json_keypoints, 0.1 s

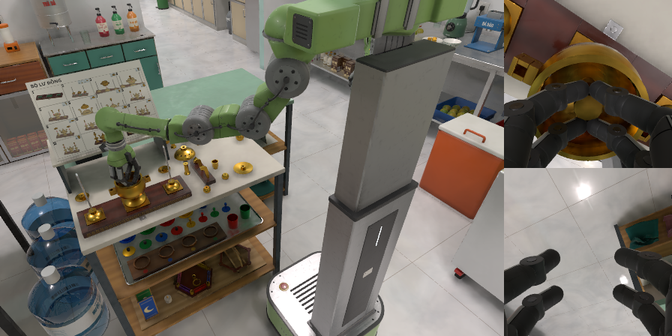R 391 -463 234, 22 -10 -97, 42 91 0, 45, tips 18 -31 147, 18 31 147, -18 30 147, -18 -31 147. L 459 622 131, 0 0 -100, 49 -87 0, 0, tips 18 8 146, 18 -7 146, -18 -8 146, -18 7 145. Base. Camera -589 724 901, 68 -41 -61, -53 -85 -3
{"right": {"points": [364.7, -450.0, 350.1, 377.5, -492.2, 233.8, 404.8, -432.8, 233.7], "thumb": [18.4, -30.8, 146.5], "index": [18.4, 30.6, 146.5], "middle": [-18.4, 30.5, 146.6], "ring": [-18.4, -31.2, 146.6]}, "left": {"points": [459.2, 623.0, 250.9, 463.8, 613.8, 130.9, 454.0, 631.2, 130.9], "thumb": [18.4, 8.2, 145.7], "index": [18.4, -7.0, 145.7], "middle": [-18.4, -7.8, 146.2], "ring": [-18.4, 6.8, 145.5]}, "base": [0.0, 0.0, 0.000]}

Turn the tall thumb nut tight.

{"right": {"points": [363.4, -451.6, 350.0, 376.1, -493.7, 233.6, 403.7, -434.0, 233.6], "thumb": [18.4, -31.0, 146.6], "index": [18.4, 30.9, 146.6], "middle": [-18.4, 30.8, 146.6], "ring": [-18.4, -31.5, 146.6]}, "left": {"points": [458.4, 621.8, 255.0, 470.2, 614.9, 134.9, 445.7, 628.5, 135.0], "thumb": [18.4, 12.1, 146.7], "index": [18.4, -11.7, 146.3], "middle": [-18.4, -12.4, 146.3], "ring": [-18.4, 11.8, 146.2]}, "base": [-0.1, -0.2, 0.000]}
